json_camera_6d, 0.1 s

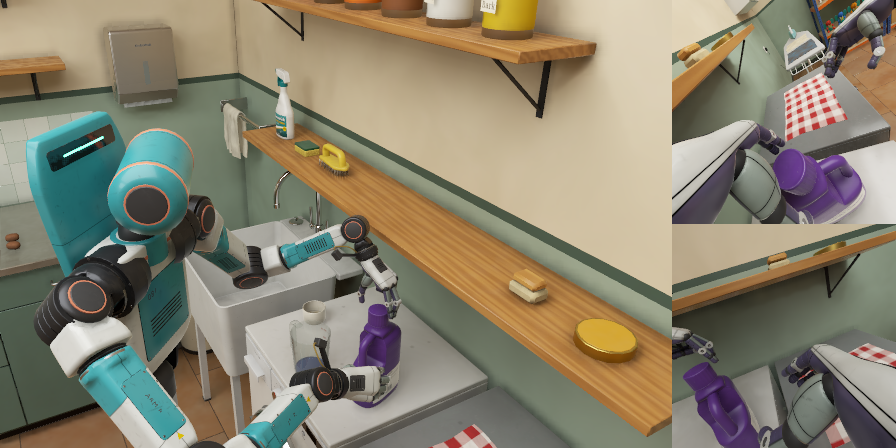R 67 351 1397, 5 15 99, 100 3 -6, 70, tips 15 5 122, 21 90 123, 4 90 123, -12 91 120, -28 90 104. L 111 224 1605, -7 89 44, -77 -33 55, 87, tips 15 2 122, 24 -100 120, 6 -98 123, -8 -31 78, -18 -32 69. Camera 1202, 0 -90 -44
{"right": {"position": [0.067, 0.351, 1.397], "rotation": [0.040, -0.988, 0.149, 0.998, 0.032, -0.056], "gripper": 0.070, "thumb": [0.015, 0.005, 0.122], "index": [0.021, 0.090, 0.123], "middle": [0.004, 0.090, 0.123], "ring": [-0.012, 0.091, 0.120], "little": [-0.028, 0.090, 0.104]}, "left": {"position": [0.111, 0.224, 1.605], "rotation": [-0.640, 0.303, -0.706, -0.765, -0.330, 0.553], "gripper": 0.087, "thumb": [0.015, 0.002, 0.122], "index": [0.024, -0.100, 0.120], "middle": [0.006, -0.098, 0.123], "ring": [-0.008, -0.031, 0.078], "little": [-0.018, -0.032, 0.069]}}

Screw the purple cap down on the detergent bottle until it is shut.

{"right": {"position": [0.067, 0.351, 1.397], "rotation": [0.040, -0.988, 0.149, 0.998, 0.032, -0.056], "gripper": 0.070, "thumb": [0.015, 0.005, 0.122], "index": [0.021, 0.090, 0.122], "middle": [0.004, 0.090, 0.123], "ring": [-0.012, 0.091, 0.120], "little": [-0.028, 0.090, 0.104]}, "left": {"position": [0.098, 0.210, 1.589], "rotation": [-0.640, 0.302, -0.706, -0.765, -0.331, 0.552], "gripper": 0.086, "thumb": [0.015, 0.003, 0.122], "index": [0.024, -0.097, 0.121], "middle": [0.006, -0.097, 0.123], "ring": [-0.008, -0.031, 0.077], "little": [-0.018, -0.032, 0.071]}}
